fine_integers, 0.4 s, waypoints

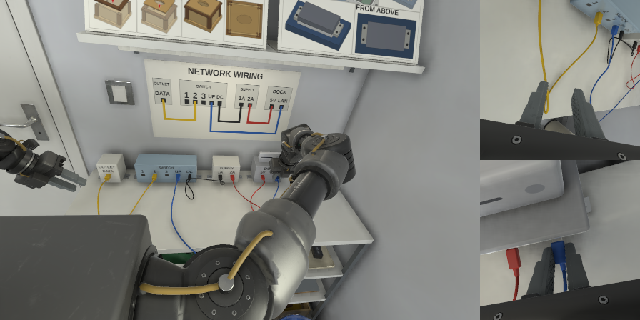R 683 -546 52, 38 1 -93, 1 -100 0, 15. L 503 141 160, 28 -55 -79, 1 -82 58, 31. Base. Camera -45 -238 654, 81 -15 -57, -11 -99 11
68261,-54572,5245,-30785,-161,-6049,1505,50337,14142,15997,25068,1239,3556,3134,0,0,0

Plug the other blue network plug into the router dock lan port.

69454,-54701,5245,-30660,-140,-6546,2,50541,14143,15848,25053,1241,3537,3134,6,0,2
